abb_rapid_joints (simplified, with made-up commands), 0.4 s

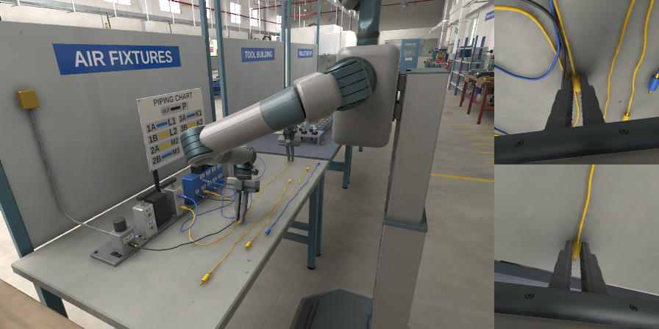R joints 68 68 -108 92 -123 62 -57, 505 -610 838, 5 -34 -94, 99 14 0, 13. L joints 69 23 -111 106 -117 89 5, 461 154 839, -2 34 -94, -100 -5 0, 13. Torso joints 857. Base. Camera -47 1017 1448, 44 -83 -35, -89 -45 -5
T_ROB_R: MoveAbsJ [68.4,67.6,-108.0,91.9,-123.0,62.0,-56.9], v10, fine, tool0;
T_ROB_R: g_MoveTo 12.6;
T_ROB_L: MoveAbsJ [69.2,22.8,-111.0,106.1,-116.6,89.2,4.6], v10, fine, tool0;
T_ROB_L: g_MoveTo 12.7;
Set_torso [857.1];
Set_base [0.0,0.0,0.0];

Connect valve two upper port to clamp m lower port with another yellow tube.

T_ROB_R: MoveAbsJ [68.3,67.6,-108.0,91.9,-122.9,61.9,-57.0], v10, fine, tool0;
T_ROB_R: g_MoveTo 0.0;
T_ROB_L: MoveAbsJ [69.6,23.1,-110.2,107.2,-115.8,90.0,6.7], v20, fine, tool0;
T_ROB_L: g_MoveTo 0.0;
